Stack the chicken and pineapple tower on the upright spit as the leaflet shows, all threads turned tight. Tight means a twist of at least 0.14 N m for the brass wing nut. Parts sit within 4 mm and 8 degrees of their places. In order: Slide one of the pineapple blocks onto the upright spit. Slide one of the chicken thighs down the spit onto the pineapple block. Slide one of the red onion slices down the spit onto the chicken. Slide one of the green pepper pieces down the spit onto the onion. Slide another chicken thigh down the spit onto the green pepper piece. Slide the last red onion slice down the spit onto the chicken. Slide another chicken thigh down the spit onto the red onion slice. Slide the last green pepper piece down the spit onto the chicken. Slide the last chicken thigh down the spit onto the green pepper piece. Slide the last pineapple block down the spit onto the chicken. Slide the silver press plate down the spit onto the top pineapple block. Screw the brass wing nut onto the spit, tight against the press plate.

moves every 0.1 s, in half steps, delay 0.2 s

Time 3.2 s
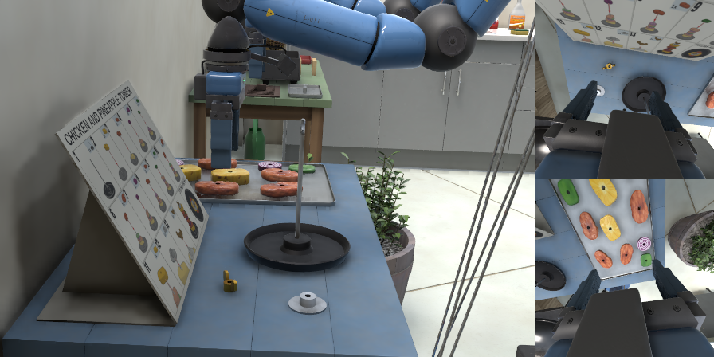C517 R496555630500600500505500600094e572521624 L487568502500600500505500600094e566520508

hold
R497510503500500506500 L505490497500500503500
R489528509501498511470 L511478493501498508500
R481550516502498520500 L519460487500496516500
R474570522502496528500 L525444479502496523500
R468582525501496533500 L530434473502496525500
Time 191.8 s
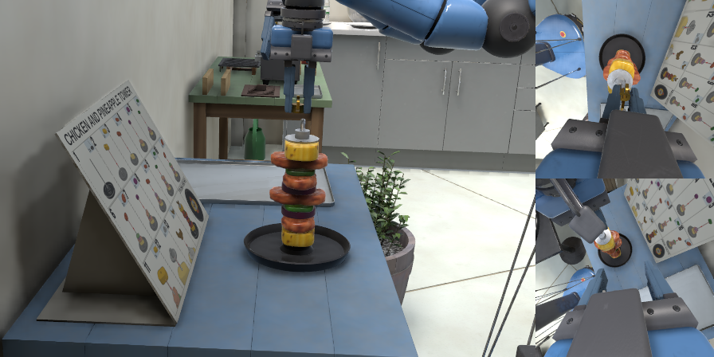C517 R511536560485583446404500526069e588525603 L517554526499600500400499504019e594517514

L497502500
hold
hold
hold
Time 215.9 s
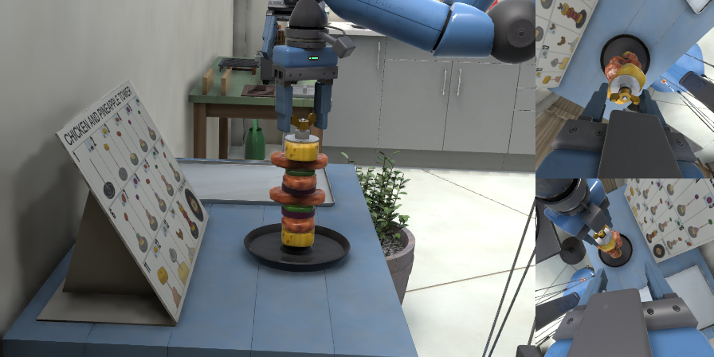C517 R510536560485583446404500526069e589525603 L517561526500600500579500561058e594517514

L500498500498400499500
L500500500498400499500
L502500501500398500500
L502500501500398500500
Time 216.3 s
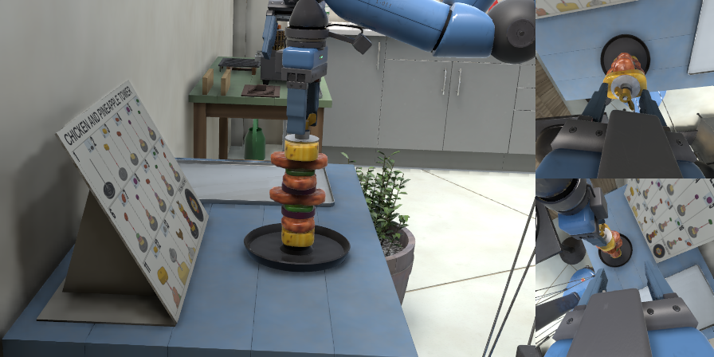C517 R511536560485583446404500526069e589525603 L517561526501600500515500599058e594517514

L500498500500400500500
L500498500499400502500
L500498500499398502500
L500500500500398500500
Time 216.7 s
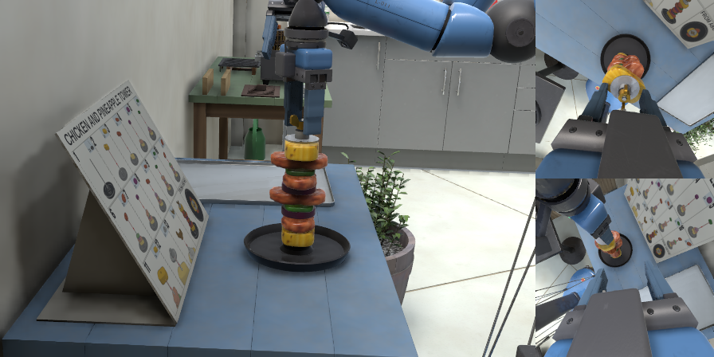C517 R510536560485583446404500526069e589525603 L517561526501600500442501581058e594517514

L500500500500400500500
L500500500500398500500
L502500501500398500500
L501498498500398500500
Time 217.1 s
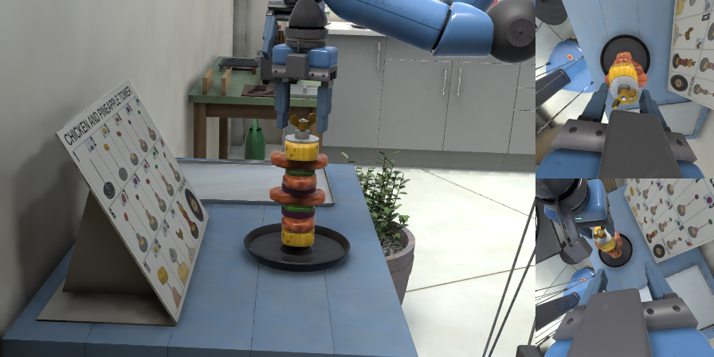C517 R510536560485583446404500526069e589525603 L517561526501600500402501518058e594517514

L501498498500400500500
L500500500499400502500
L500500500499400502500
L502498501500406500500
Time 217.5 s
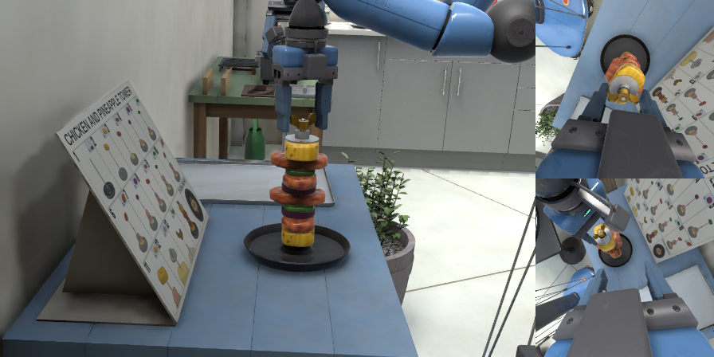C517 R510536560485583446404500526069e589525603 L517561526501600500417501444058e594517514

L502498501500440500500
L500500500
L500500500500498500500
L501500498500500500460
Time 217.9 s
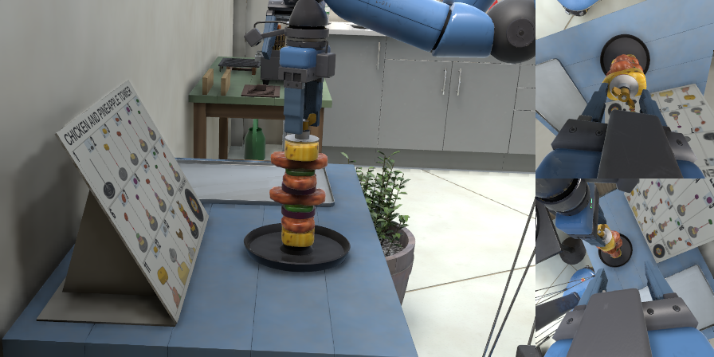C517 R510536560485583446404500526069e589525603 L517561526500600500458500409058e594517514

L500500500500500500460
L500500500500500500460
L502498501500500500460
hold
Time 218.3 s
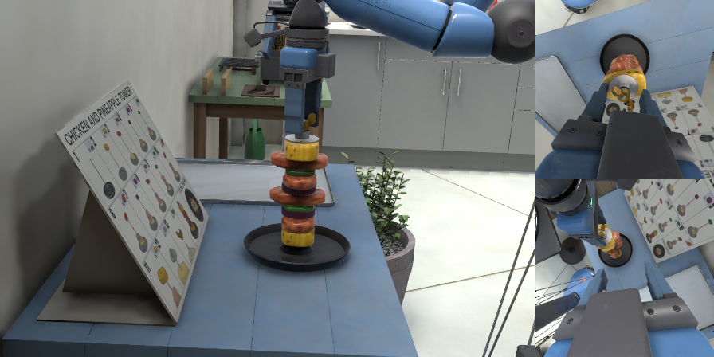C517 R510536560485583446404500526069e589525603 L517561526500600500458500409048e594517514

hold
hold
hold
L498500499500500500495
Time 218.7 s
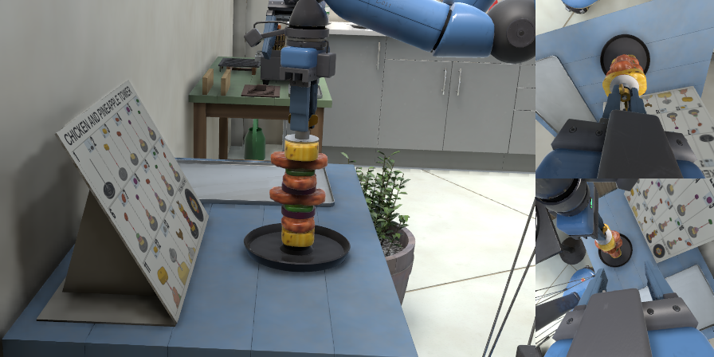C517 R511536560485583446404500526069e589525603 L517561526501600500458500409018e594517514

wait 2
L498500499500544500500
L498500499500586500500
L498500499500600500500
L498500499500602500500
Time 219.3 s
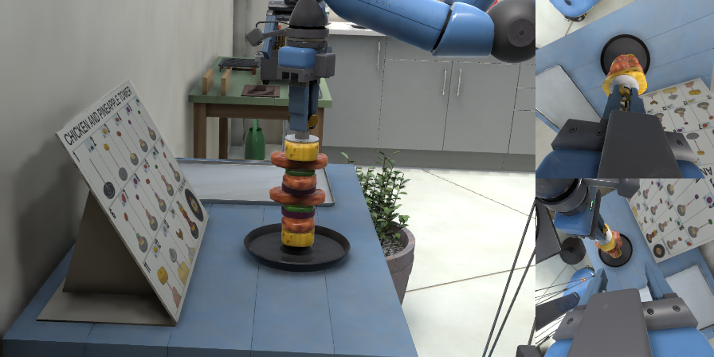C517 R511536560485583446404500526069e589525603 L517561526500600500432500427018e594517514

L498500499500602500500
L498500499500602500500
L498500499500602500500
L498500499500602500500
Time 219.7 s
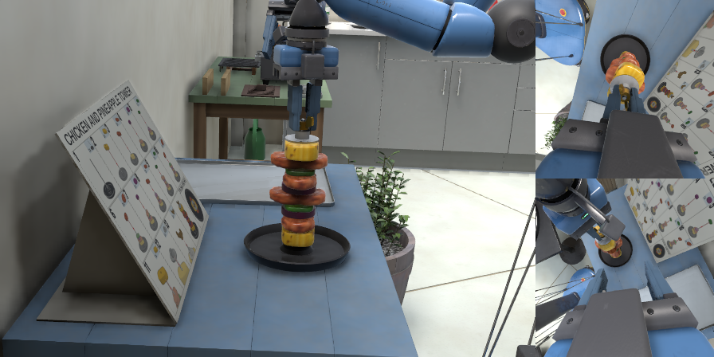C517 R511536560485583446404500526069e589525603 L517561526500600500400500494018e594517514

L498500499500604500500
L498500499500604500500
L498500499500602500500
L498500499500602500500
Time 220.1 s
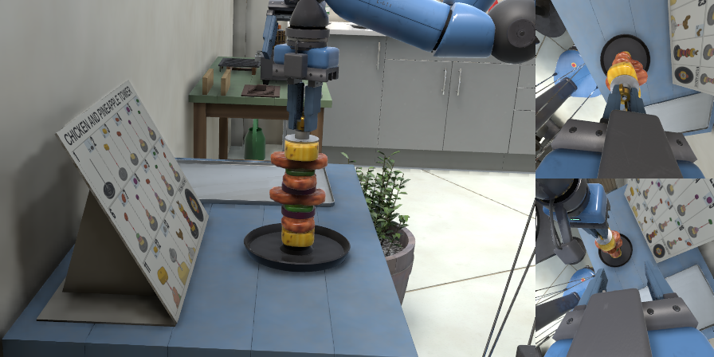C517 R511536560485583446404500526069e589525603 L517561526500600500424500565018e594517514

L498500499500602500500
L498500499500602500500
L498500499500602500500
L498500499500602500500
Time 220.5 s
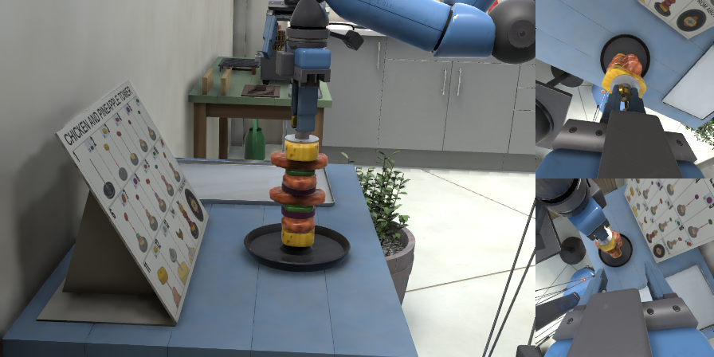C517 R511536560485583446404500526069e588525603 L517561526500600500490500600018e594517514

L498500499500602500500
L498500499500604500500
L498500499500602500500
L498500499500602500500
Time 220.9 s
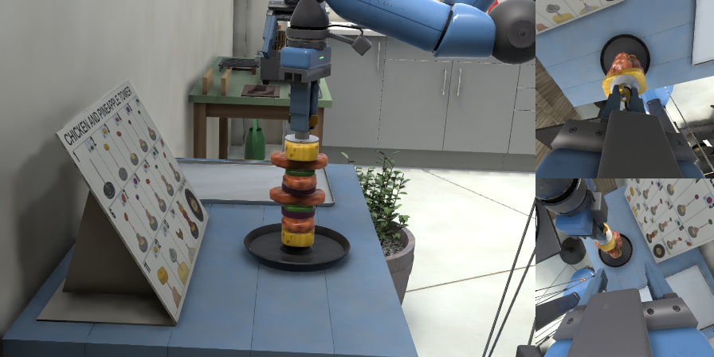C517 R511536560485583446404500526069e589525603 L517561526500600500562500578018e594518514

L498500499500604500500
L498500499500604500500
L498500499500602500500
L498500499500602500500
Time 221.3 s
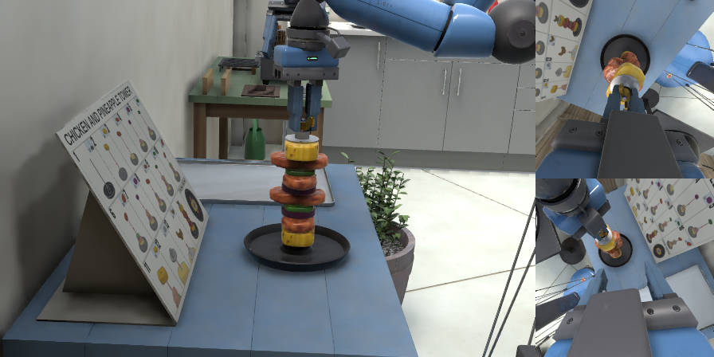C517 R511536560485583446404500526069e589525603 L517561526500600500599500513018e594518514

L498500499500602500500
L498500499500602500500
L500500500500602500500
L500500500500604500500
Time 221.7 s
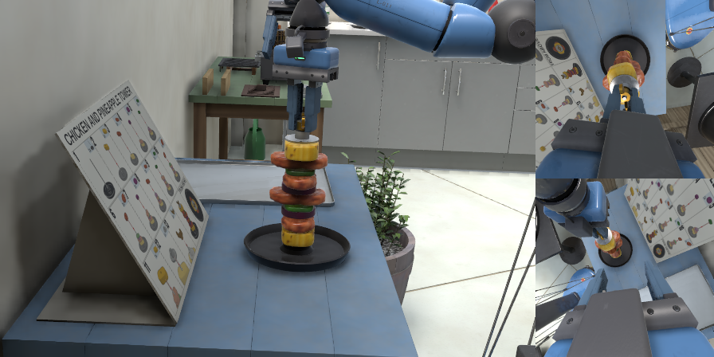C517 R511536560485583446404500526069e589525603 L517561526500600500581500441018e594517514

L500500500500604500500
L498500499500594500540
L498500499500558500500
hold
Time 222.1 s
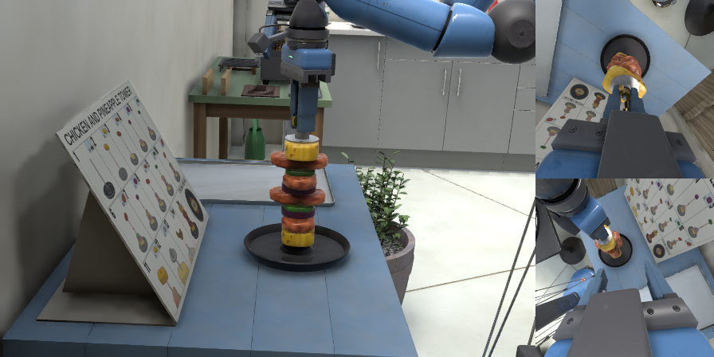C517 R511536560485583446404500526069e588525603 L517561526500600500518500402018e594517514

L498500499500504500500
hold
hold
hold
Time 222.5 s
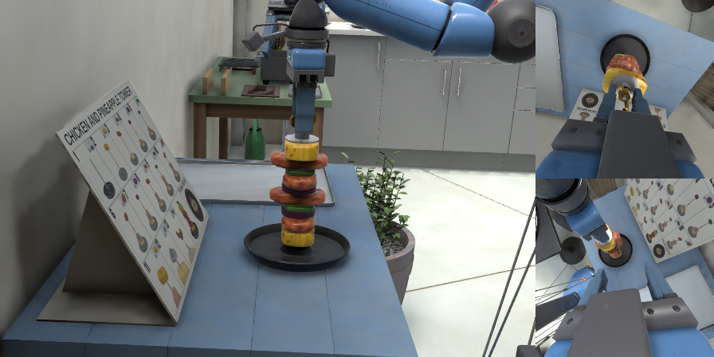C517 R510536560485583446404500526069e589525603 L516561526500600500509500400045e594517514

hold
L502498501500492500500
L502500501500458500500
L500500500500422500500
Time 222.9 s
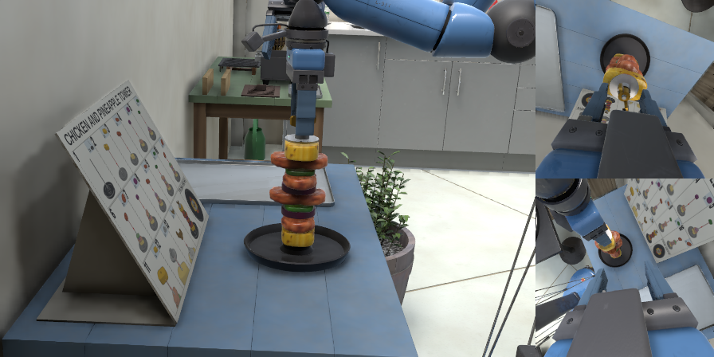C517 R511536560485583446404500526069e588525603 L517561526500600500511500401058e594517514

L501500498500404500500
L501498498500402500500
L502500501498402499500
L502500501498402499500
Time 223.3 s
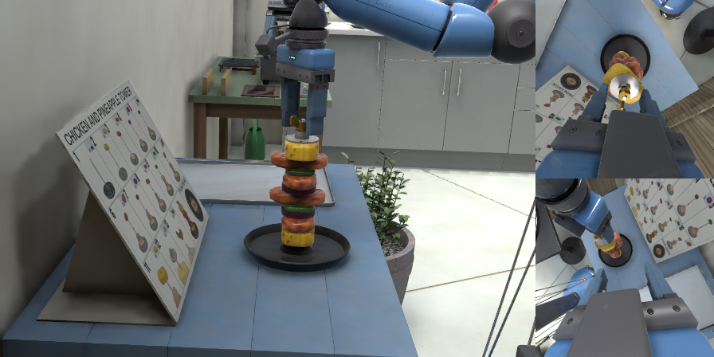C517 R510536560485583446404500526069e588525603 L517561526500600500570500428058e594517514

L500498500500402500500
L500498500500402500500
L500500500500400500500
L500500500500400500500
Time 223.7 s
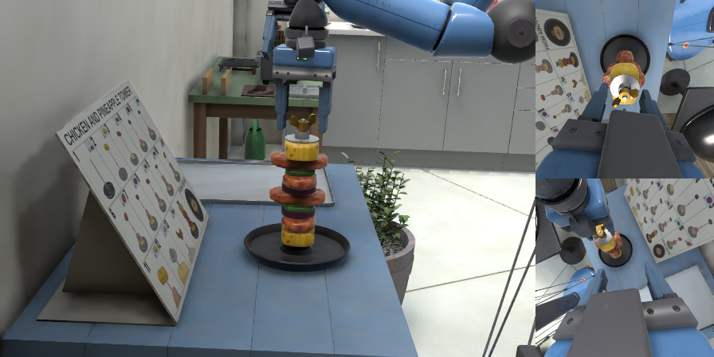C517 R510536560485583446404500526069e589525603 L517561526501600500600499494058e594517514

L501500498500402500500
L501498498500402500500
L502498501498402499500
L502500501498408499500
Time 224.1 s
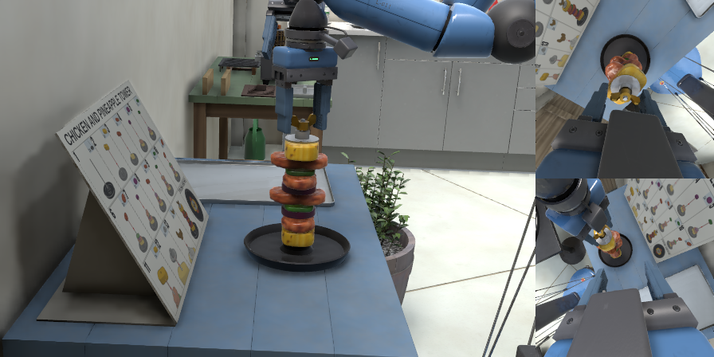C517 R510536560485583446404500526069e589525603 L517561526500600500577500564058e594517514

L500500500500442500500
hold
hold
L500500500500500500460
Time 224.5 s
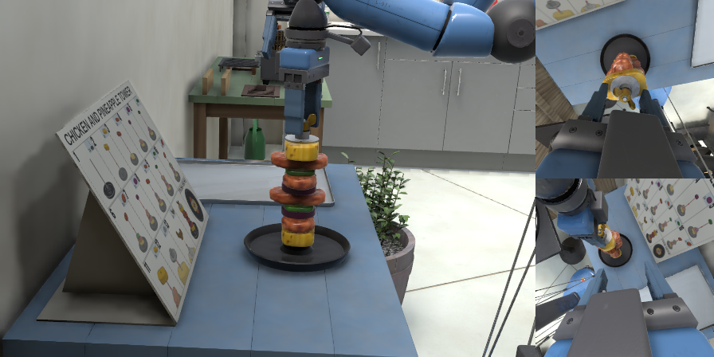C517 R510536560485583446404500526069e589525603 L517561526501600500542500591058e594517514

L500500500500500500460
L502498501500500500460
hold
L500500500500500500463
hold
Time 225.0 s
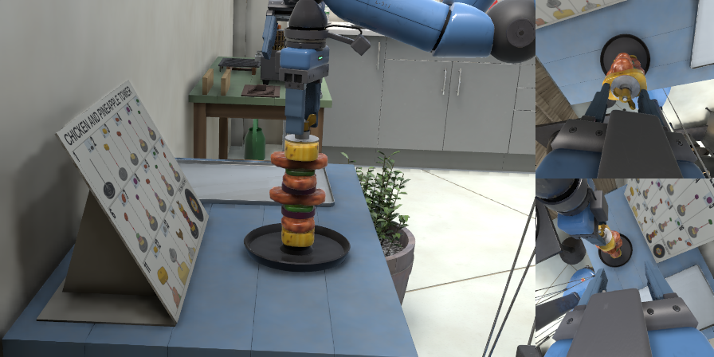C517 R510536560485583446404500526069e589525603 L517561526501600500542500591040e594517514

hold
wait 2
L500498500499500502495
hold
hold
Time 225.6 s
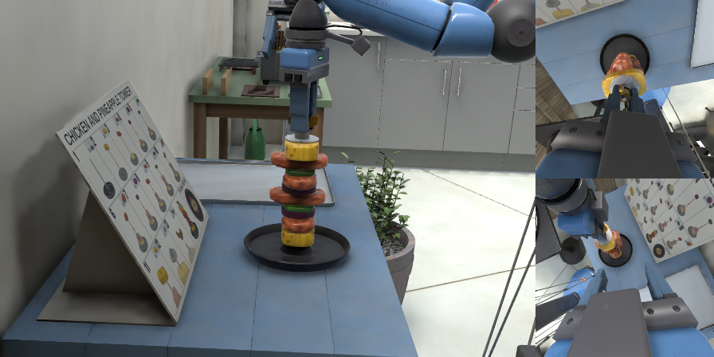C517 R511536560485583446404500526069e589525603 L517561526500600500542500591018e594517514

hold
L500500497500540500500
L500500497500578500500
L500500497500590500500
L498500499500592500500
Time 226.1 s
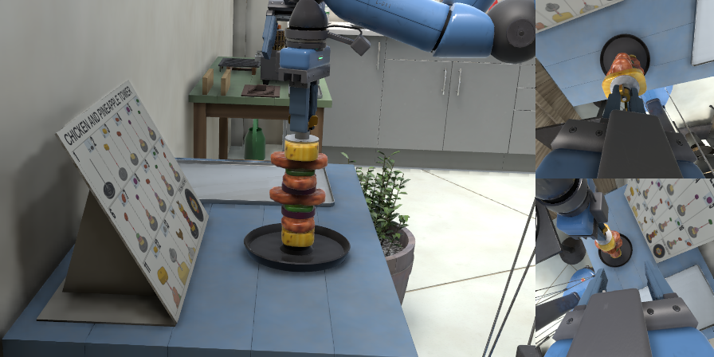C517 R511536560485583446404500526069e589525603 L517561526501600500559500581018e594517514

L498500499500592500500
L498500499500590500500
L498500499500590500500
L498500499500588500500
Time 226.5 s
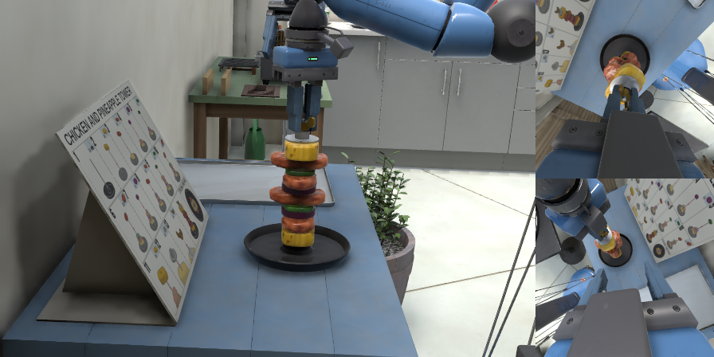C517 R511536560485583446404500526069e589525603 L517561526501600500597499524018e594517514

L500500497500560500500
L498500499500534500500
L498500499500522500500
L498500499500520500500
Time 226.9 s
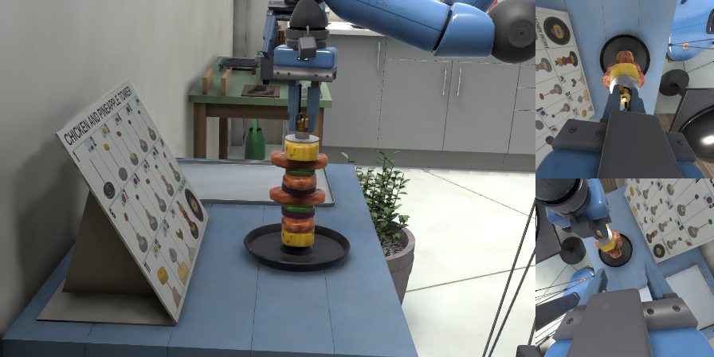C517 R511536560485583446404500526069e589525603 L517561526500600500596499472018e594517514

L498500499500520500500
L498500499500520500500
L498500499500518500500
L498500499500518500500
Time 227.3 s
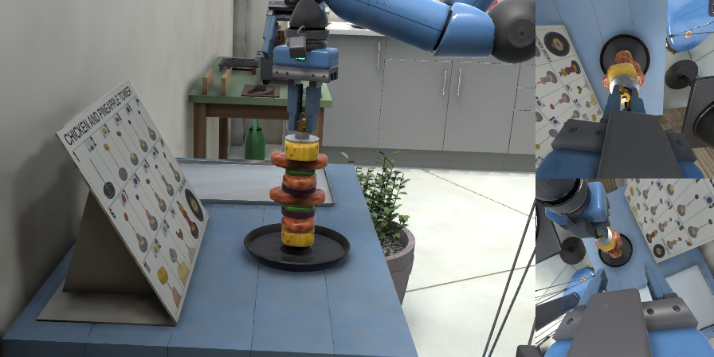C517 R511536560485583446404500526069e589525603 L517561526500600499591499459018e594517514

L498500499500520500500
L498500499502522501500
L500500500500496500500
hold
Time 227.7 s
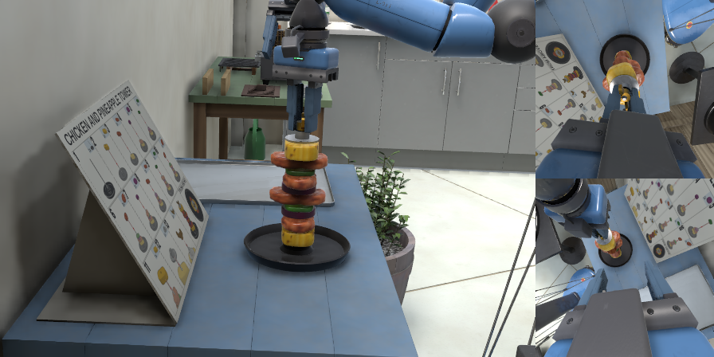C517 R511536560485583446404500526069e588525603 L517561526500600499586499449019e594517514

hold
hold
hold
L499500502500500500532
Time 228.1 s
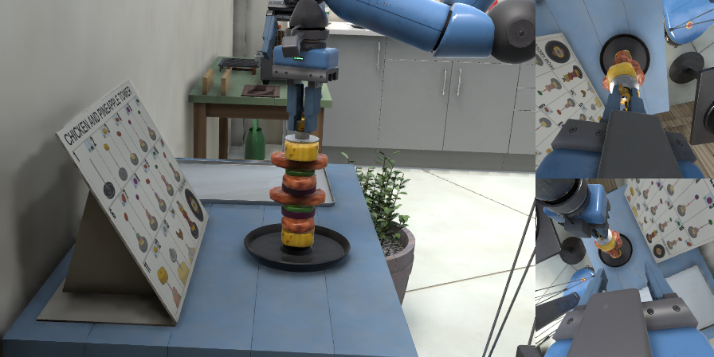C517 R511536560485583446404500526069e588525603 L517561526500600499588499452018e594517514

hold
hold
hold
hold
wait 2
